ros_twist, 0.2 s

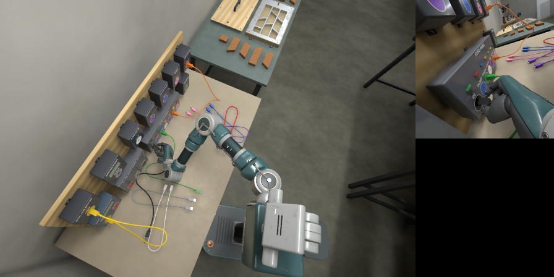R 576 -347 87, 83 -25 -51, -29 -96 -1, 0, tips 9 39 122, 15 63 125, 7 45 63, -10 43 56, -22 41 51. Base. Camera 318 34 1211, -2 -40 -91, -98 -16 9

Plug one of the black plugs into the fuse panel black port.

twist: {linear: {x: 0.026, y: 0.004, z: 0.002}, angular: {x: 0.01, y: 0.02, z: -0.02}}
gripper: {position: 0.000}
thumb: {thumb_x: 0.000, thumb_y: 0.000, thumb_z: 0.000}
index: {index_x: 0.000, index_y: 0.000, index_z: 0.000}
middle: {middle_x: 0.000, middle_y: 0.000, middle_z: 0.000}
ring: {ring_x: 0.000, ring_y: 0.000, ring_z: 0.000}
little: {little_x: 0.000, little_y: 0.000, little_z: 0.000}
cmd_vel: {linear: {x: 0.000, y: 0.000}, angular: {z: 0.00}}
